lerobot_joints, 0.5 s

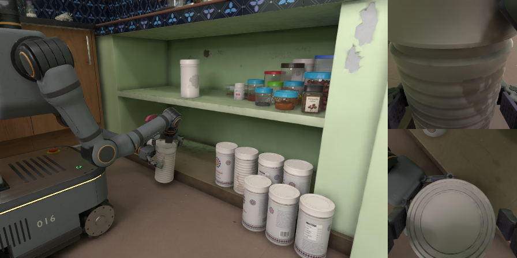R joints 15 1 91 34 -83 -46, 570 -103 207, 33 54 -77, 77 -63 -11, 106. L joints 31 -11 30 77 -60 -117, 567 -103 125, 26 -92 -29, -97 -26 -4, 91. Torso joints 87. Camera -163 -921 599, 72 63 -27, 66 -75 0
{"right_j1.pos": 14.6, "right_j2.pos": 1.5, "right_j3.pos": 90.6, "right_j4.pos": 34.3, "right_j5.pos": -83.1, "right_j6.pos": -45.8, "right_grip.pos": 100, "left_j1.pos": 30.7, "left_j2.pos": -10.6, "left_j3.pos": 29.6, "left_j4.pos": 76.6, "left_j5.pos": -59.6, "left_j6.pos": -116.6, "left_grip.pos": 86, "t1.pos": 86.8}

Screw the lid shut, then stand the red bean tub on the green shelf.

{"right_j1.pos": 19.8, "right_j2.pos": -2.7, "right_j3.pos": 87.6, "right_j4.pos": 22.4, "right_j5.pos": -92.4, "right_j6.pos": -44.4, "right_grip.pos": 100, "left_j1.pos": 30.7, "left_j2.pos": -10.5, "left_j3.pos": 29.6, "left_j4.pos": 76.6, "left_j5.pos": -59.7, "left_j6.pos": -116.6, "left_grip.pos": 77, "t1.pos": 86.9}
